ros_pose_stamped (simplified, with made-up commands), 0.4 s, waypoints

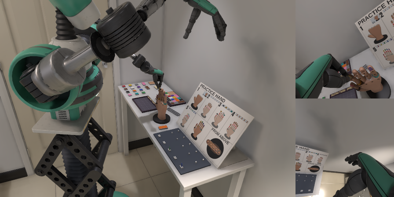R 492 14 630, 0 0 -100, 100 0 0, 96, tips 15 -12 123, 21 106 124, 4 106 125, -13 107 122, -28 104 102. L 349 463 227, 13 7 -99, -82 -55 -15, 0, tips 15 -41 125, 16 -52 126, 7 -45 63, -10 -42 56, -22 -41 51. Base. Camera 336 -772 792, -4 88 -47, 100 5 1
right_pose: {position: {x: 0.4915, y: 0.0136, z: 0.6301}, orientation: {x: -0.707, y: -0.707, z: 0.002, w: 0.001}}
right_gripper: {position: 0.0960}
right_thumb: {thumb_x: 0.0149, thumb_y: -0.0120, thumb_z: 0.1231}
right_index: {index_x: 0.0211, index_y: 0.1056, index_z: 0.1242}
right_middle: {middle_x: 0.0039, middle_y: 0.1063, middle_z: 0.1253}
right_ring: {ring_x: -0.0126, ring_y: 0.1067, ring_z: 0.1216}
right_little: {little_x: -0.0282, little_y: 0.1044, little_z: 0.1022}
left_pose: {position: {x: 0.3493, y: 0.4627, z: 0.2270}, orientation: {x: -0.880, y: 0.470, z: -0.039, w: 0.062}}
left_gripper: {position: 0.0000}
left_thumb: {thumb_x: 0.0151, thumb_y: -0.0406, thumb_z: 0.1252}
left_index: {index_x: 0.0165, index_y: -0.0521, index_z: 0.1257}
left_middle: {middle_x: 0.0066, middle_y: -0.0448, middle_z: 0.0631}
left_ring: {ring_x: -0.0105, ring_y: -0.0425, ring_z: 0.0558}
left_little: {little_x: -0.0218, little_y: -0.0414, little_z: 0.0510}
base: {forward: 0.0000, left: 0.0000, turn_left: 0.000}

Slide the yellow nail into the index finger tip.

right_pose: {position: {x: 0.4912, y: 0.0135, z: 0.6302}, orientation: {x: -0.707, y: -0.707, z: 0.002, w: 0.001}}
left_pose: {position: {x: 0.3515, y: 0.4642, z: 0.2211}, orientation: {x: -0.880, y: 0.469, z: -0.040, w: 0.063}}
left_thumb: {thumb_x: 0.0176, thumb_y: -0.0536, thumb_z: 0.1211}
left_index: {index_x: 0.0176, index_y: -0.0444, index_z: 0.1225}
left_middle: {middle_x: 0.0066, middle_y: -0.0443, middle_z: 0.0633}
left_ring: {ring_x: -0.0107, ring_y: -0.0428, ring_z: 0.0554}
left_little: {little_x: -0.0214, little_y: -0.0413, little_z: 0.0510}
base: {forward: 0.0000, left: -0.0001, turn_left: 0.000}
